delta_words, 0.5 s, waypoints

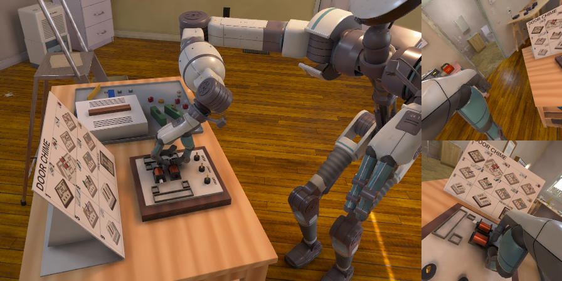R -90 691 856, -7 99 -8, -97 -9 -24, 5, tips 24 40 134, 26 76 136, 9 54 93. L 325 438 493, 0 100 0, 72 0 70, 119, tips 22 14 152, 30 -130 154, 6 -130 154. Base. Camera 732, 3 57 82, 100 -5 0

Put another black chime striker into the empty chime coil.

R left 10 down 2 away 27 tipaway 3 ccw 3 tipleft 1 close 1t500500500i500501500m500500500 L away 1 B500500500
